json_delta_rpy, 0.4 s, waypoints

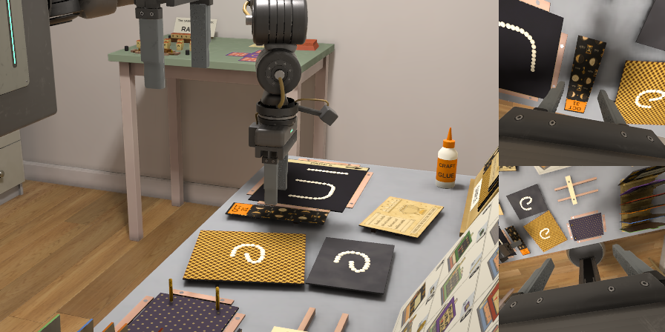R 453 -47 334, 0 0 -100, 0 -100 0, 110. L 455 318 54, 0 0 -100, 8 -100 0, 63. Base. Camera 798 -776 493, -32 89 -33, 94 34 0

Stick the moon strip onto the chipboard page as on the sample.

{"right": {"position": {"x": 0.0, "y": 0.2, "z": 0.1}}, "left": {"position": {"x": 1.9, "y": 1.4, "z": -33.8}, "rotation": {"roll": 0.0, "pitch": -0.1, "yaw": 0.0}}}
